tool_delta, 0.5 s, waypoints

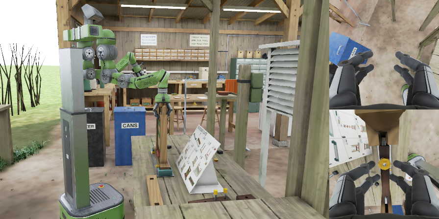R -11 337 1623, 0 100 0, -100 0 -10, 40, tips 19 -27 146, 18 29 146, -18 20 146, -18 -18 146. L -230 156 2643, 37 82 44, 48 23 -85, 50, tips 18 33 147, 18 -33 146, -18 -33 146, -18 33 146. Base. Camera 1364, 0 18 98, 100 -1 0

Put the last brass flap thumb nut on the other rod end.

R500500469500500500494t500502501i500497500m500505500r500494500 L470472489500500500501t500500499i500500500m500500500r500500500 B500500500
